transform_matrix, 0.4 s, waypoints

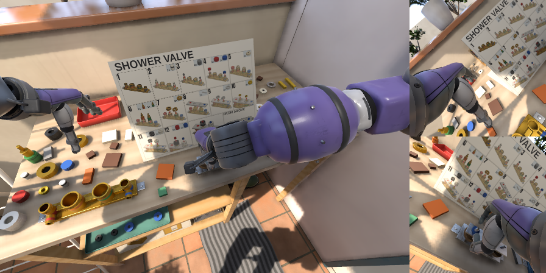R 437 -1 55, 0 -1 -100, 94 34 0, 16, tips 17 25 107, 17 69 108, 6 44 74, -10 40 66. L 445 285 178, 0 0 -100, -100 0 0, 96, tips 15 12 123, 21 -106 124, 4 -106 125, -13 -107 122. Base. Head 0 52. Camera 173 0 488, 62 0 -78, 0 -100 0
right matrix: -0.336 0.942 -0.001 0.437 0.942 0.336 -0.006 -0.001 -0.005 -0.003 -1.000 0.055; gripper: 0.016; thumb: 0.017 0.025 0.107; index: 0.017 0.069 0.108; middle: 0.006 0.044 0.074; ring: -0.010 0.040 0.066
left matrix: 0.000 -1.000 -0.001 0.445 -1.000 0.000 0.000 0.285 0.000 0.001 -1.000 0.178; gripper: 0.096; thumb: 0.015 0.012 0.123; index: 0.021 -0.106 0.124; middle: 0.004 -0.106 0.125; ring: -0.013 -0.107 0.122
base: 0.000 0.000 0.000
head: 0.001 0.902

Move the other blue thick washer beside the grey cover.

right matrix: -0.339 0.941 0.000 0.438 0.941 0.339 -0.004 -0.002 -0.004 -0.002 -1.000 0.044; middle: 0.006 0.044 0.073
left matrix: 0.000 -1.000 0.000 0.445 -1.000 0.000 0.000 0.285 0.000 0.000 -1.000 0.178
